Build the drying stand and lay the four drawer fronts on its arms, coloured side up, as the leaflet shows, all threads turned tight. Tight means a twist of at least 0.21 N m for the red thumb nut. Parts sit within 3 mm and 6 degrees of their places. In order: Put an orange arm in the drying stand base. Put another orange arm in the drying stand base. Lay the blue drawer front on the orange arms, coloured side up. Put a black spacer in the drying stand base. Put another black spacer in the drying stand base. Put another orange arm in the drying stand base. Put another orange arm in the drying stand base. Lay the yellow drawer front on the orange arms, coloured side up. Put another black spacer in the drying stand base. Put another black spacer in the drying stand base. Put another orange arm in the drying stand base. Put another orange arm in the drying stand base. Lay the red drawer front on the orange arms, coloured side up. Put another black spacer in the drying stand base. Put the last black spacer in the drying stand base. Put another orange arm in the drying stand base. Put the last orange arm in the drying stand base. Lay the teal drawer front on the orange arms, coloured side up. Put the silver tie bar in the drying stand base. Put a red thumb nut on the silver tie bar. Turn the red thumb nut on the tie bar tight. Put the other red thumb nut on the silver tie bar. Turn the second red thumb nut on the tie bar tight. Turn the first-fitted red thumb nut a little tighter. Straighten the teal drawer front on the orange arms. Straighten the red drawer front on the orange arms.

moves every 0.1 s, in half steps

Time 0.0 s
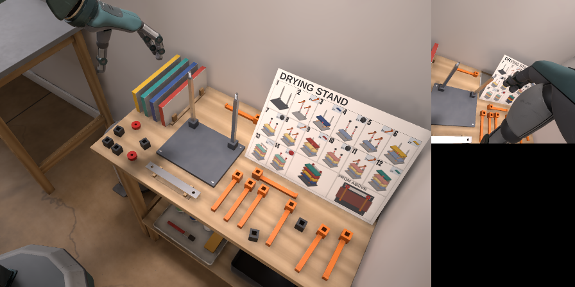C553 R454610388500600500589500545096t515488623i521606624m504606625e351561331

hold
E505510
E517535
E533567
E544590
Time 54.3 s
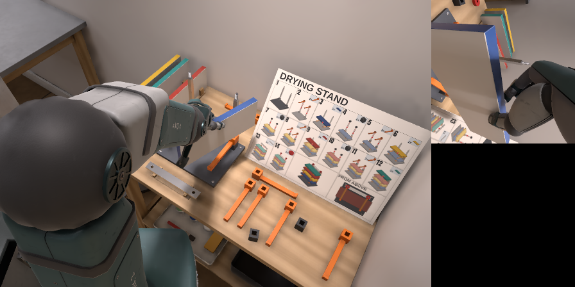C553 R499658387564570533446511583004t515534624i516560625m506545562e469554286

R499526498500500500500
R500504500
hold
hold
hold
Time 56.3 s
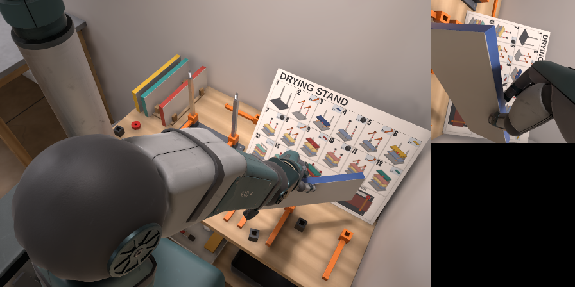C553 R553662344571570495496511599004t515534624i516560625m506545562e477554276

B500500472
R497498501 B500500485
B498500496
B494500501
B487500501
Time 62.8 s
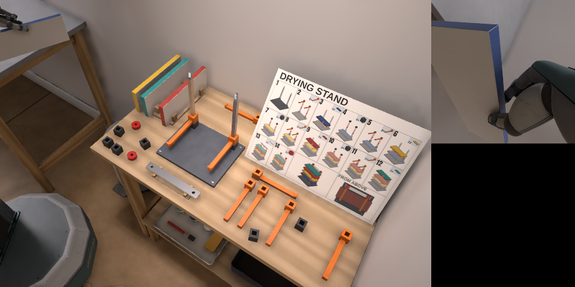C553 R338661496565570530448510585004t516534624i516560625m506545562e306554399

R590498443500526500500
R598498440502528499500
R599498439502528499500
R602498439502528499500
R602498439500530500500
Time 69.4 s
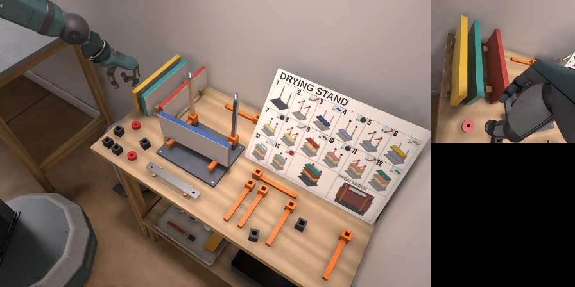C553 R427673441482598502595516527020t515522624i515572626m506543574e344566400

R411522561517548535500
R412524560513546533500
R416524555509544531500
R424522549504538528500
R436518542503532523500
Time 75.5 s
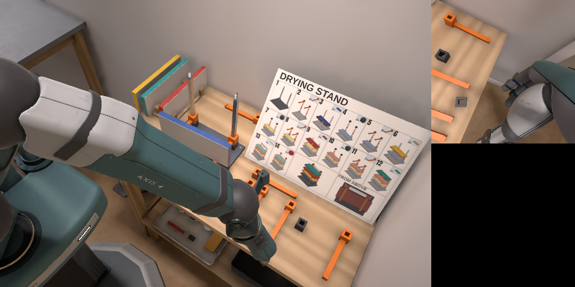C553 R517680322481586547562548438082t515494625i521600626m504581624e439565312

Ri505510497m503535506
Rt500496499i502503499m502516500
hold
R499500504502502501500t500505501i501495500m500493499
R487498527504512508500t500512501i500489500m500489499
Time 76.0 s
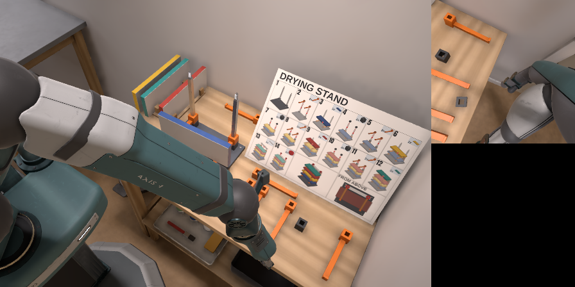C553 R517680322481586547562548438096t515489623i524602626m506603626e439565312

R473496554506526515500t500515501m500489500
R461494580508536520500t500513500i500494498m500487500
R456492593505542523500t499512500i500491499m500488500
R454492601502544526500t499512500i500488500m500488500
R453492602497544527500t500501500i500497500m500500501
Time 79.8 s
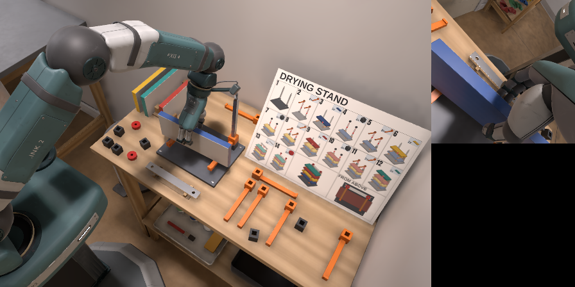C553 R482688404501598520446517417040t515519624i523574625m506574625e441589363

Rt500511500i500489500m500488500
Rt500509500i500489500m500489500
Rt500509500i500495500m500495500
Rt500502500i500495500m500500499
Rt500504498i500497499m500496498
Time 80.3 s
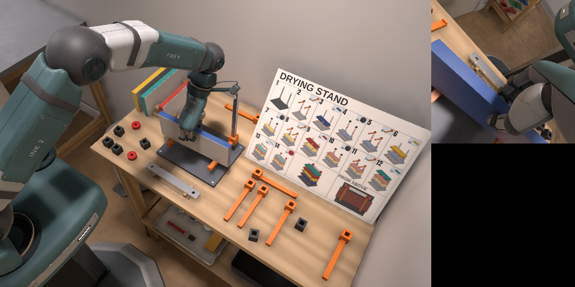C553 R482688404501598520446517417016t515531625i524562626m506562626e441589363

Rt501515495i499491497m499489496
Rt503527489i498486494m499484493
Rt503529487i497486494
R498494499t503530487i497486495m499484493
R498486499
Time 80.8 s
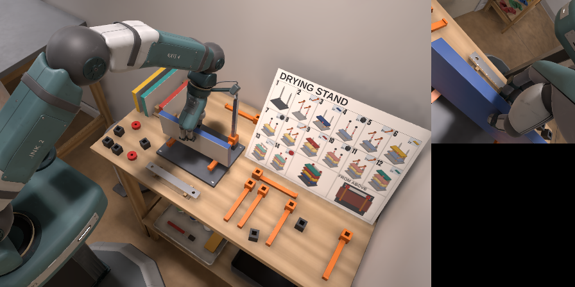C553 R482688404500598520446517417012t516532623i523560625m506560625e441589363

R500474500i498485494
R500466500t503526489m499484492
R501458498t502525490i497485494m500485492
R501450498t502523491i497487495m500486493
R500434500
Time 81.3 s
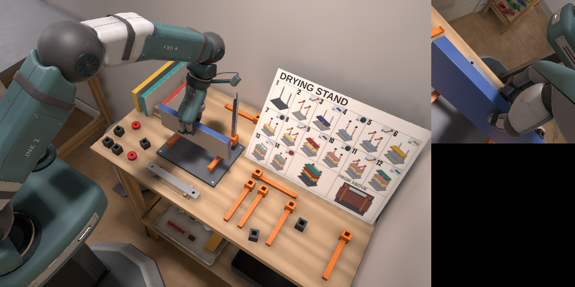C553 R482681404501598520446517417012t516533623i524560625m507560626e439585361

R498422499t501521492i498488495m498487493
R498418499i498488496m499487494
R500426500t501520493
R500446500
R500474500
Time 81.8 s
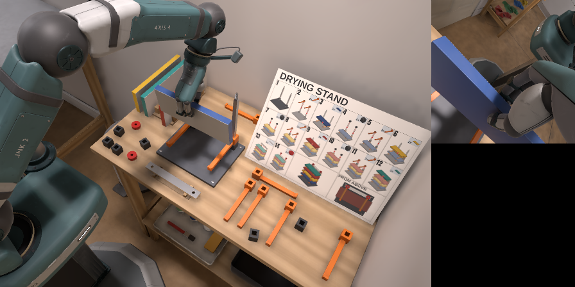C553 R482661404501598520446517417013t516532624i523560625m507559626e436579357

hold
Ri499489496m498488494
hold
B504500500
B517500500
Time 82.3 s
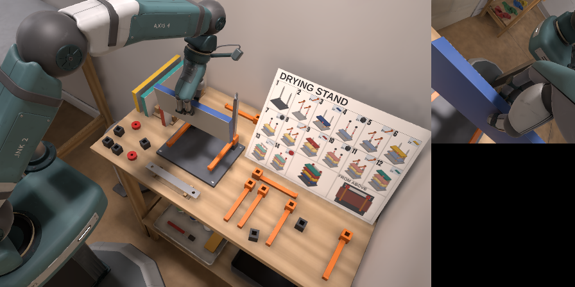C553 R482661404501598520446517417013t516532624i524559625m506559626e436579357

B533500500
B543500500
B542500500
B532500500
B516500500
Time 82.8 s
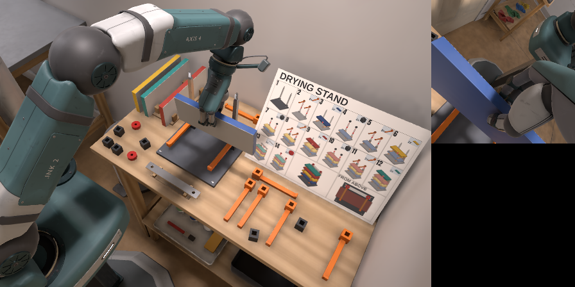C553 R498661394500598520446517417013t516532624i525559625m506559626e451579347

hold
hold
hold
hold
R501498498
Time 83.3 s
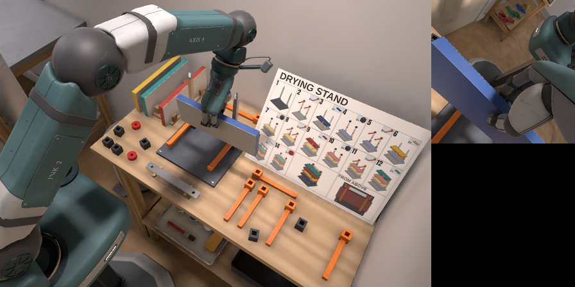C553 R499661393500598520446517417013t516532624i525559625m506559626e452579347

hold
hold
hold
R493506502507498492500
R484518503516498484500
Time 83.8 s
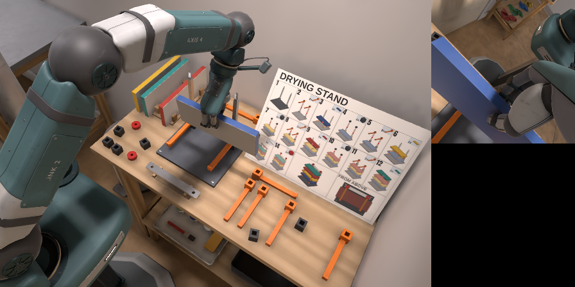C553 R499662394502598522447519418013t516532624i525559625m506559626e451578346

R477526505524496478500
R475530506528496473500
R472536508530496472500
R470538507533496471500
R470542507535494470500
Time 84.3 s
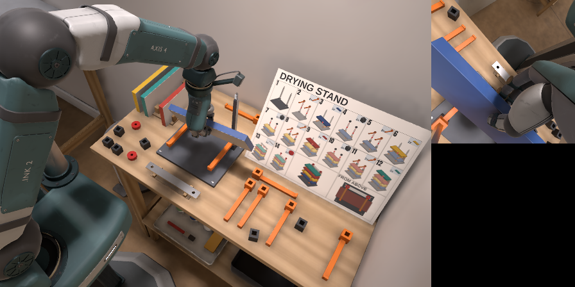C553 R492672397524584548459554426013t516532624i525559625m506559626e440567338

R470544509538494468500
R470546509540494469500
R469546511540494469500
R469548511542494470500
R470550513542496470500
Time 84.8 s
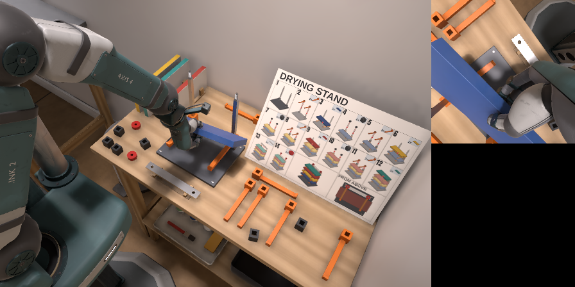C553 R485683401540553574482584449013t516531624i525559625m506559626e433562333

R472550514539496473500
R478548514533496477500
R487546513522496486500
R496540511511498493500
R501524509505500497500
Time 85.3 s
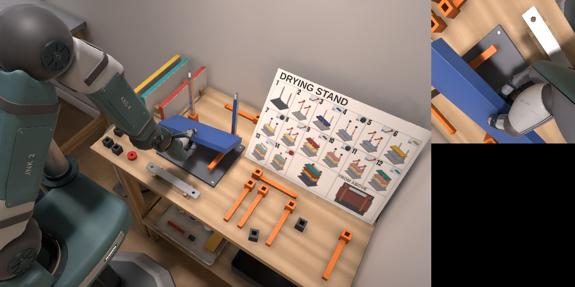C553 R482694404544531584496595468013t516531624i525559625m506559626e437568343

R501508504
hold
hold
R503508503503498497500
R503518503508498494500
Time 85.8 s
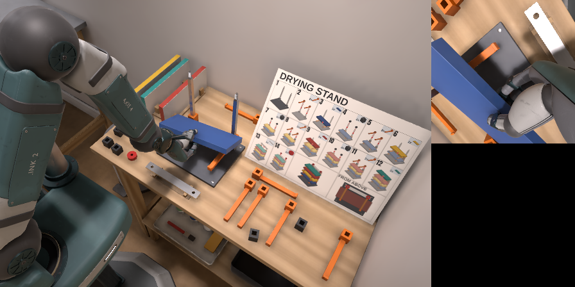C553 R482695405544529585496595469013t516531624i525559625m506559626e439570344

R502526501506500494500
R499526496
R498526493i497488496m499489495
R499524491
R500520494
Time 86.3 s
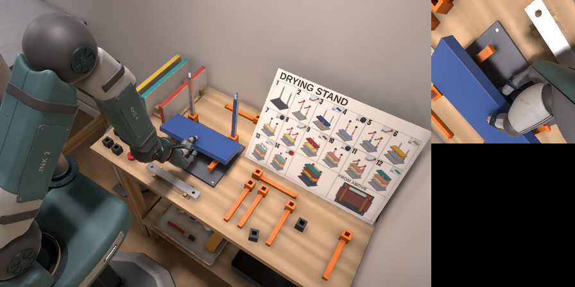C553 R482701405545526586499596472012t518532624i524561626m506558625e442575350

R499518496i498486495
R501516496
R501516498
R501516498
R501514498
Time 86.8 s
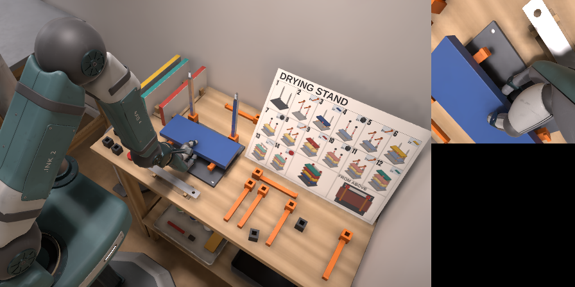C553 R482705404545525586499596472012t517533623i524561626m506559626e444579352

Rt498520493i497485494m500488494
hold
hold
R503500499
R504496499
R505500497
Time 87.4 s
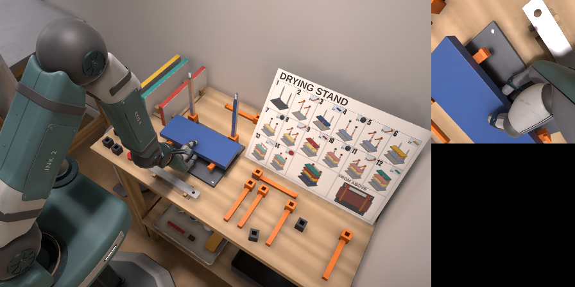C553 R482706404545525586499596472012t517533623i524561626m507559626e444579353

R505504497
hold
hold
R503502499492502506500t498515495i498488495m499491495
R503500499484502511500t499505499i499496499m500497499
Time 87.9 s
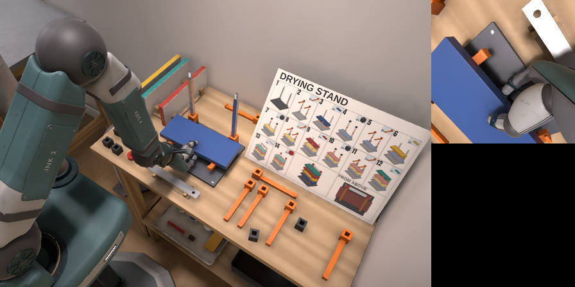C553 R482706404545528585497595470013t517532623i524561626m506559626e444579352

R503500499480500515500t500499500i500501500m500501500
R504498501481500513500t500498500i500504500m500503500
R504500501487500508500t500497500i500506500m500505500
Rt500492500i500510499m500512499
Rt499491500i500507499m500509499
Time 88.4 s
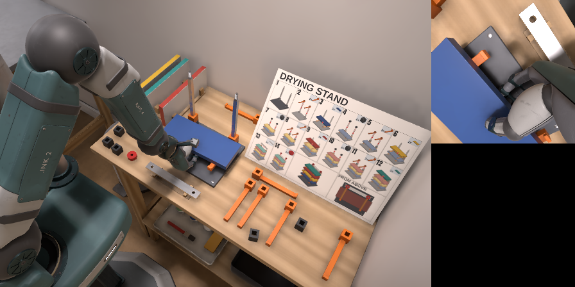C553 R482707404542540581490591460030t516524624i524569625m507568626e443576350

Rt499492500i500503500
R499498497t499500500m500501500
R494498492494500504500t499503500
R489498484489500507500
R485496476489500507500
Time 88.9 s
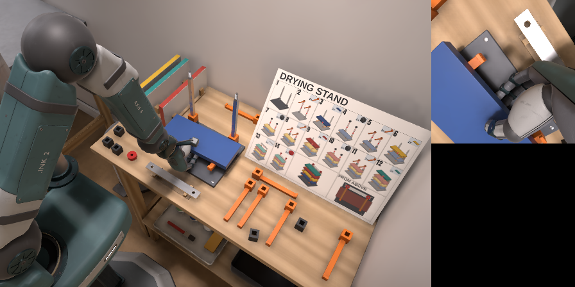C553 R481706401541546579487589456033t515522624i524571626m507571625e442575349

R482494473489500507500
R478492470
R479492468
R486494478
hold
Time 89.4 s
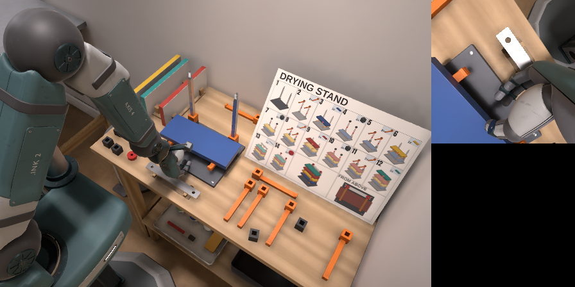C553 R477705395540549577485587452033t515523624i524571626m507571625e440571345

hold
hold
R511494485494484492500t500494501i500506500m500506500
R523490468492468480500
R534486454488456473500t500495500
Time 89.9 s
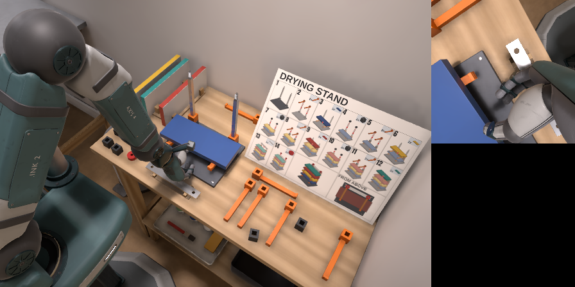C553 R479704391532549581500585448043t515518625i524576626m507576625e441570343

R538484449485450468500
R543480447482446465500
R544480445478446463500
R544480445476448465500
R541482446474448464500
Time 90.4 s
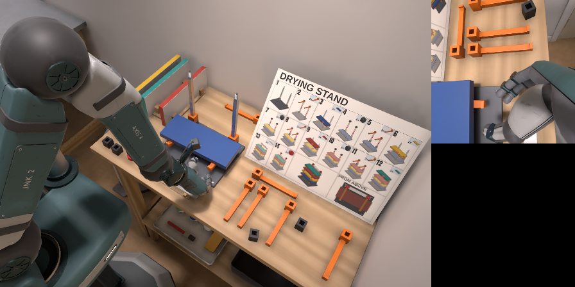C553 R488700379511556582546570445045t515517624i524577626m507577625e445567333

R542480451474448464500
R542482451472450465500
R545482454469450466500
R546486458466450468500
R548490463466450468500
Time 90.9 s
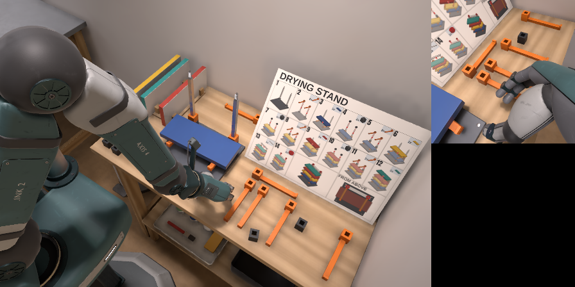C553 R499696366496577564587534464045t515517624i524577626m507577625e447565325

R551492466466452470500
R556494470464452469500
R559498475463452471500
R562502478461450470500
R563504481461452472500
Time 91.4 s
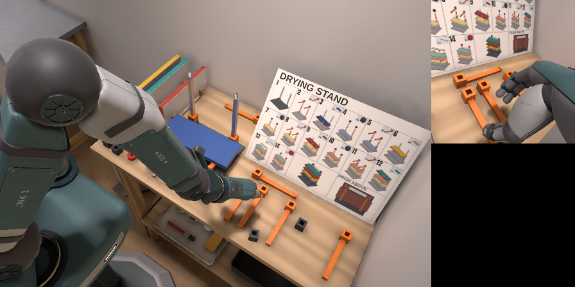C553 R514696358497594533600503501045t515517624i524577626m507577625e452566321

R565506484461452472500
R566508486461452472500
R566510486458452473500
R564510485458454473500
R562510485458454473500
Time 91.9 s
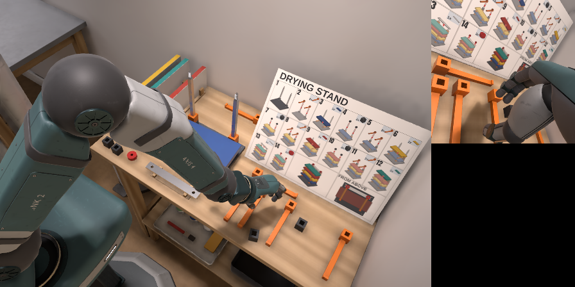C553 R531698354513599499589488544045t515517624i524577626m507577625e460572322

R561510487458454473500
R561510487456454473500
R559510486458456473500
R555510487461462477500
R548510489465466480500
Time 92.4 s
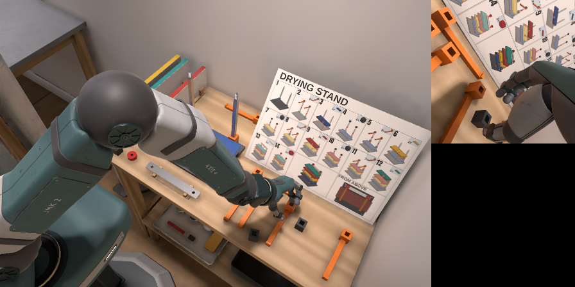C553 R546700350537590476566493575045t515517624i524577626m507577625e467578322

R537508491472472484500
R526506492478480489500
R515502494488490492500
hold
hold
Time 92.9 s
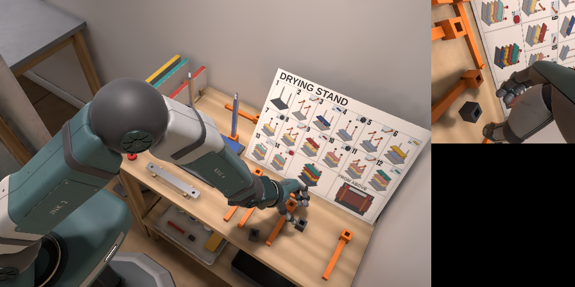C553 R553701348550581468553500585045t515517624i524577626m507577625e470582323

hold
hold
R502524501
R506546500
R511554497
R514544496500502500500
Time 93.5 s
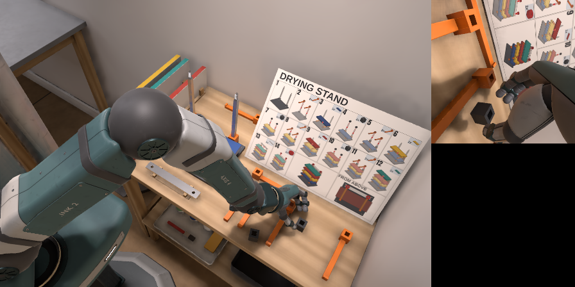C553 R555710348549581468554501584045t515517624i524577626m507577625e474587324

R513534494
R511526493500502500500
R511520493500502500500
R508514494
hold
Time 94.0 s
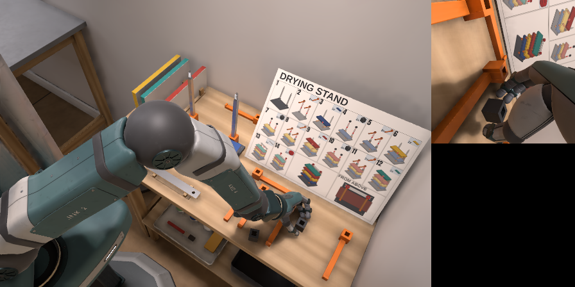C553 R557716346549581467555501583045t515517624i524577626m507577625e478593324

hold
R500500500
hold
Rt500506500i500493500m500494500
Rt500512500i500487500m500488500
Rt500512500i500487500m500488500
Rt500511500i500493500m500494500
